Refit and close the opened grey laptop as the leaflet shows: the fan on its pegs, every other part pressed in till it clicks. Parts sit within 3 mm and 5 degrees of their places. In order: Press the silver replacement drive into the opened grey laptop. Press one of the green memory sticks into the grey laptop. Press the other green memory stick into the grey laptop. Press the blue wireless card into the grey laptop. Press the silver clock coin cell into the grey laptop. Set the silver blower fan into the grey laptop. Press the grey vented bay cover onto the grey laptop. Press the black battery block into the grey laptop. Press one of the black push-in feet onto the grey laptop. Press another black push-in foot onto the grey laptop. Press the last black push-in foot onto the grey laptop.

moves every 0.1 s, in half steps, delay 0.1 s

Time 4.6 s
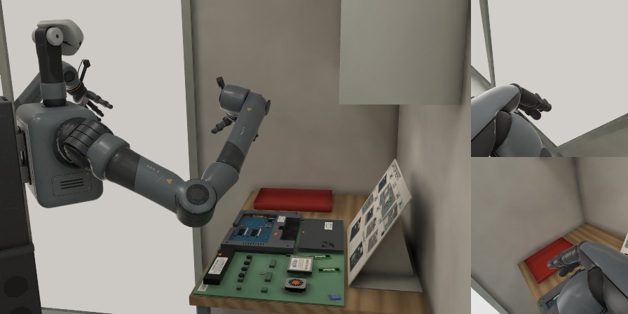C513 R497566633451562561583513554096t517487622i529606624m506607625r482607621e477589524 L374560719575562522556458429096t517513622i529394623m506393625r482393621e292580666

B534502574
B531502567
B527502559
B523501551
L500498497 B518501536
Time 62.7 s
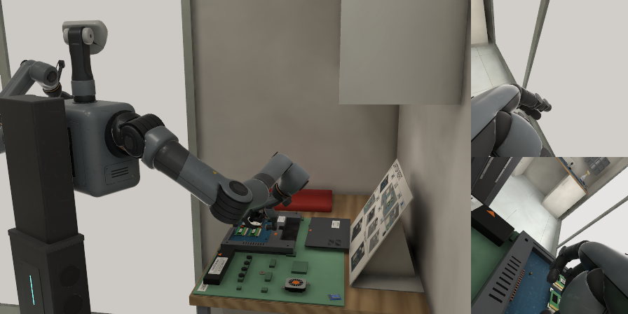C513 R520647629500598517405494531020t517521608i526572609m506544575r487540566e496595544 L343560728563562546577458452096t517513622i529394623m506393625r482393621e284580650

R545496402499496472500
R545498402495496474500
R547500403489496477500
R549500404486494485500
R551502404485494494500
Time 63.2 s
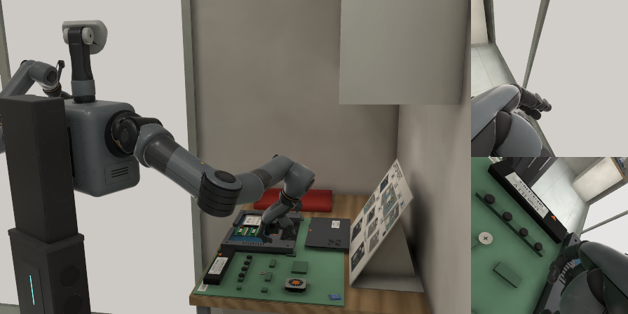C513 R533646603525596516406520527020t517521608i526572609m506544575r487540566e490583525 L343560728563562546577458452096t517513622i529394623m506393625r482393621e284580650

R550502402482496501500
R551502404482496507500
R553504405485494514500
R551506404489494519500
R553508402491494523500
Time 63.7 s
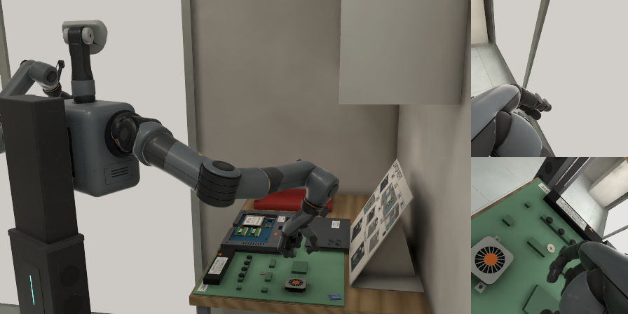C513 R545647579524597505405522520020t517521608i526572609m506544575r487540566e491577523 L343560728563562546577458452096t517513622i529394623m506393625r482393621e284580650

R554510403492492524500
R550514412496492522500e541508563
R543516422498494516500e540502564
R532516439498496509500e532504558
R521518458
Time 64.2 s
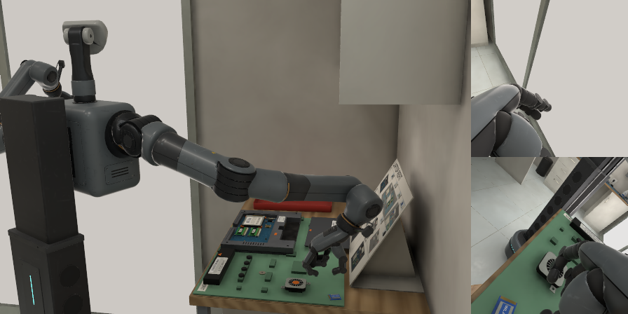C513 R559650552502600501401502512020t517521608i526572609m506544575r487540566e500578537 L343560728563562546577458452096t517513622i529394623m506393625r482393621e284580650

R511516478497498500500
R505510494
hold
R500500500
hold
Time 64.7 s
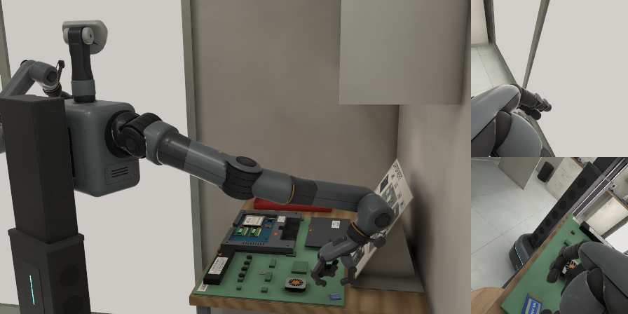C513 R562653546501600501401501511020t517521608i526572609m506544575r487540566e504580544 L343560728563562546577458452096t517513622i529394623m506393625r482393621e284580650

R500510500
R500526500
R500536500
R500532500
R500524500
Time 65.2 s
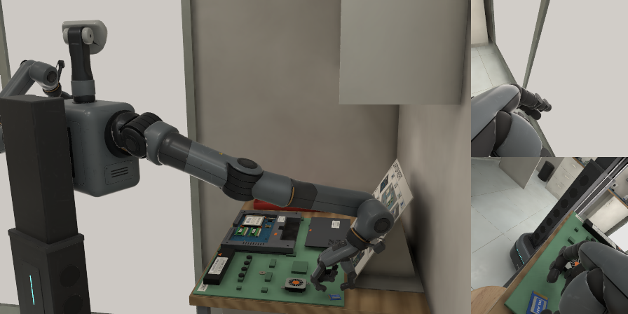C513 R562657545501600500401501511020t517521608i526572609m506544575r487540566e504582548 L343560728563562546577458452096t517513622i529394623m506393625r482393621e284580650

R500518500
R502510501
R500508500
hold
hold
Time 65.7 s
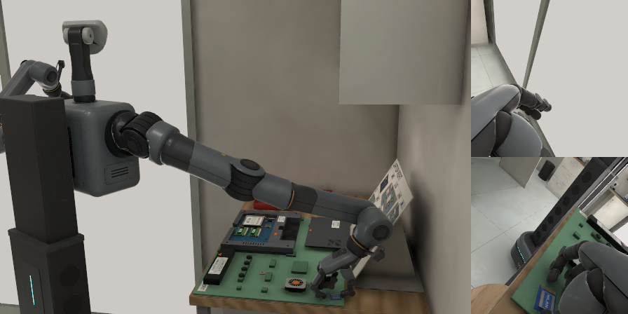C513 R562662545501600500401501511020t517521608i526571609m506544575r487540566e506584554 L343560728563562546577458452096t517513622i529394623m506393625r482393621e284580650

Rt500503500i500498500
Rt500505500i499495500
hold
Ri499495500
Ri499495500
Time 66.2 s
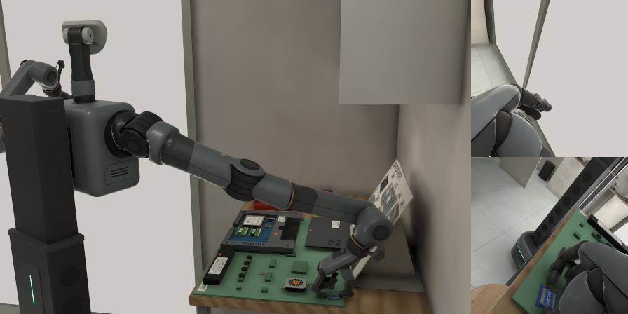C513 R562662545501600500401501511014t517525607i526567609m506544575r487540566e506584554 L343560728563562546577458452096t517513622i529394623m506393625r482393621e284580650

Rt500499500i500500501
Rt501500499i500499499m500500499
Rt501502499i500498499m500500497r500500497
hold
Rt500503500i500496500m500500497r500500497
Ri500496499m500500497r500500497
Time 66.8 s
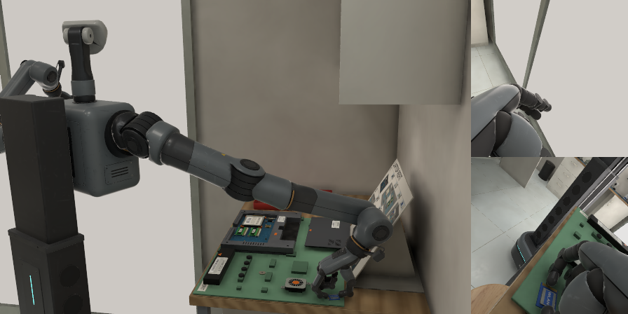C513 R562662545501600500401501511013t517525607i526566608m506544572r487540564e505584554 L343560728563562546577458452096t517513622i529394623m506393625r482393621e284580650

Rm500500497r500500497
Rm500500497
Rm500500497r500501498
R500496500
R500488503
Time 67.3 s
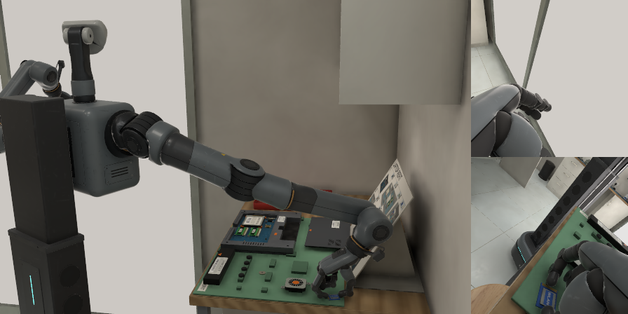C513 R562662545501600500401501511013t517526607i526566609m506544567r487541560e505584554 L343560728563562546577458452096t517513622i529394623m506393625r482393621e284580650

R500478507500504500500t501503499i500495499r500501499
R495472516500508497500
R487472540499516494500t501504498i500494498m500501498r500501498
R481476566500526490500
R477480585503534482500
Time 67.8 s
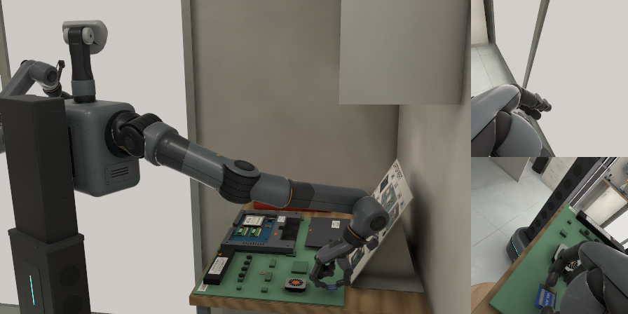C513 R561656552504600499402504520013t517526608i526565609m506545566r487542558e502582542 L343560728563562546577458452096t517513622i529394623m506393625r482393621e284580650

R473482597505538479500e467474431
R471486603509540477500m500500498r500500499e465476439
R470488605513542475500
R470490605518542476500
R471492603523540479500
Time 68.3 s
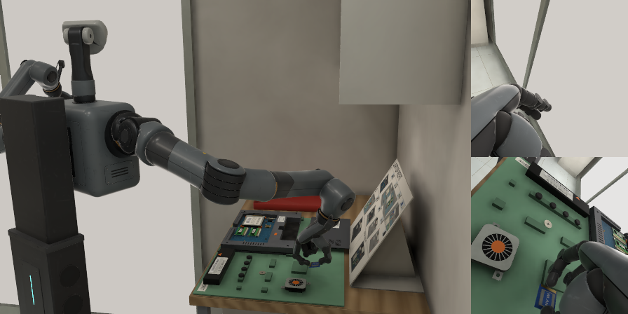C513 R554652578525597500418521553013t517526608i526565609m506545563r486542557e493576525 L343560728563563546577458452096t517513622i529394623m506393625r482393621e284580650

R473494604527538483500
R474496605530538487500
R475498604528538493500
R475498604527536500500
R474496605528536506500
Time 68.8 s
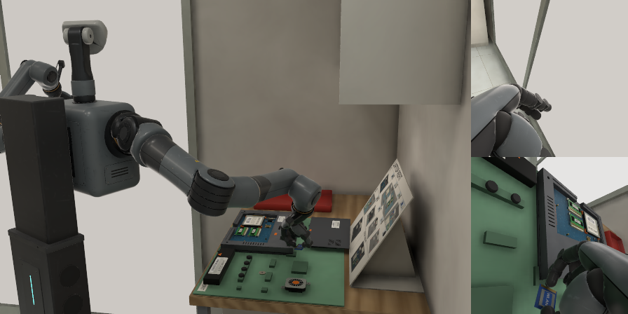C513 R548650603536593509442515580013t517526608i526565609m506545563r486542557e486581520 L343560728563563546577458452096t517513622i529394623m506393625r482393621e284580650

R477498605524536511500
R479498606520538517500
R478498608516538522500
R478500608512538524500
R478500608507538525500
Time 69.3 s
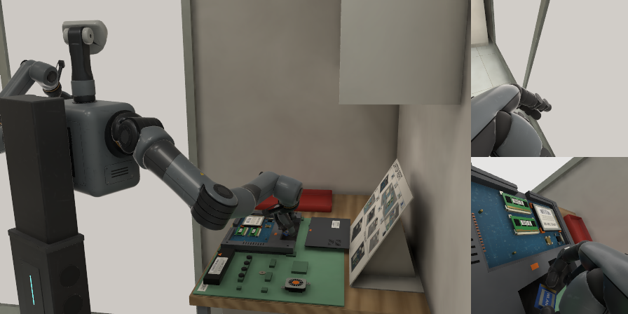C513 R540650634527595516475491596013t517526608i526565609m506545563r486542557e487592528 L343560728563563546577458452096t517513622i529394623m506393625r482393621e284580650

R476500609500540527500
R478502611497542528500
R478504611492542524500
R479504606489540522500
R481504593491534516500
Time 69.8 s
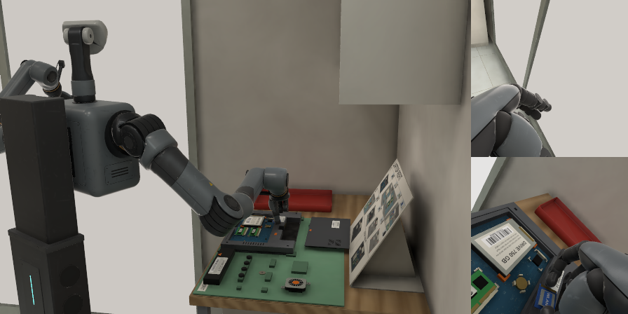C513 R534651659509599508511491599013t517526608i526565609m506545563r486542557e490606551 L343560728563563546577458452096t517513622i529394623m506393625r482393621e284580650

R483506577493528510500
R485508554495522504500
R491508536497514500500
R497506518500506500500
R498504506500502500500
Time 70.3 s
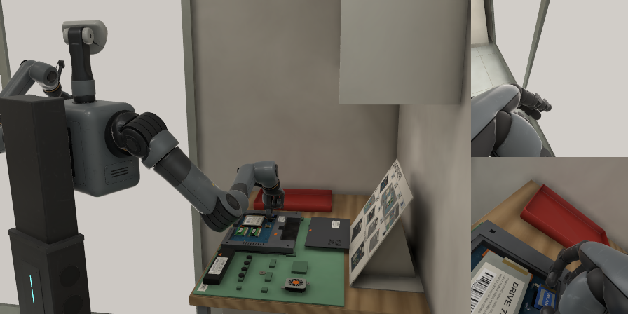C513 R530652677500600501534499594013t517526608i526565609m506545563r486542557e489611571 L343560728563563546577458452096t517513622i529394623m506393625r482393621e284580650

hold
hold
R501502498509500502500
R503504500515500504500
R502506497516502505500
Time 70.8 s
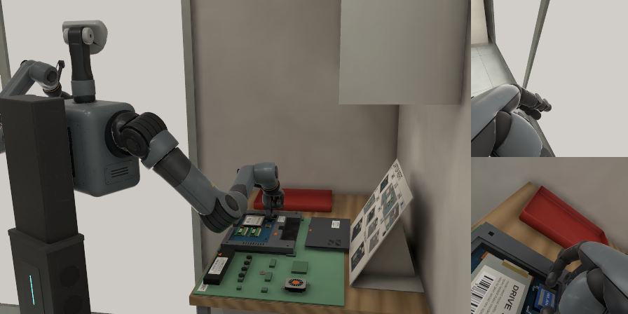C513 R530653678499600504535496593013t517526608i526565609m506545563r486542557e488611571 L343560728563563546577458452096t517513622i529394623m506393625r482393621e284580650

R503506500514502505500
R500510500508500503500
R500510500
R500510500t500504499
R500508500
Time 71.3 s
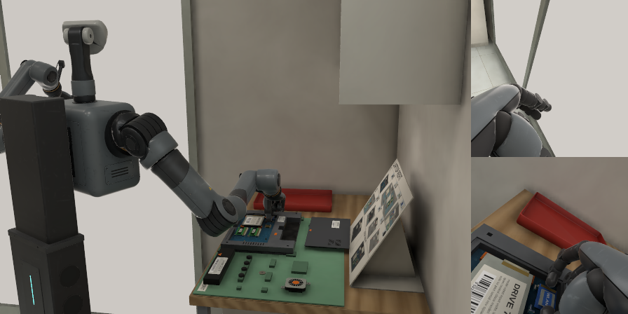C513 R530655678497599512536490593013t517526608i526565609m506545563r486542557e486613568 L343560728563563546577458452096t517513622i529394623m506393625r482393621e284580650

R500506500
R500504500t500503499i500496498
Rt500501499i500499499
R500502500t500499500i500501500
Ri500502500
Rt500497500i500503500
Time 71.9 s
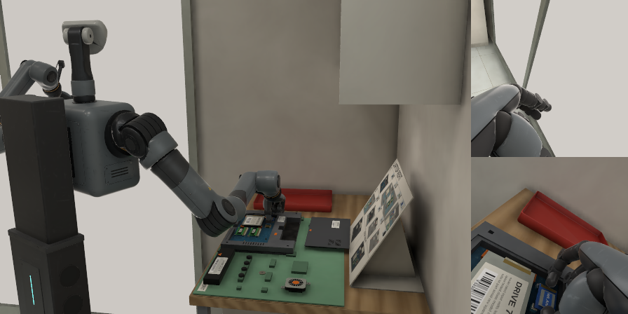C513 R530656678497599512536490593013t517525608i526565609m506545563r486542557e486613568 L343560728563562546577458452096t517513622i529394623m506393625r482393621e284580650

hold
Ri500502500m500500501
Rt500501500m500499505r500499505
Rm500500506
R500498500m500500506r500499505
